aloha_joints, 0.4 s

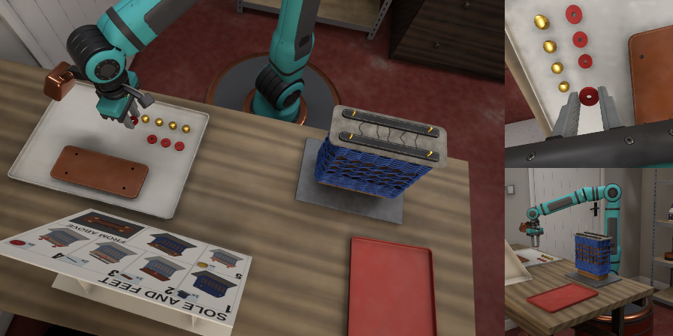R joints 50 -7 115 1 72 50, 390 -391 99, 0 1 -100, 98 -18 0, 26. Base. Camera 823 -96 826, -41 2 -91, -6 100 5
[0.875, -0.115, 2.010, 0.010, 1.253, 0.878, 0.23, 0.000, 0.000, 0.000]

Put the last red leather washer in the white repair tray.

[0.889, -0.065, 2.108, 0.006, 1.100, 0.865, 0.00, 0.000, 0.000, 0.000]
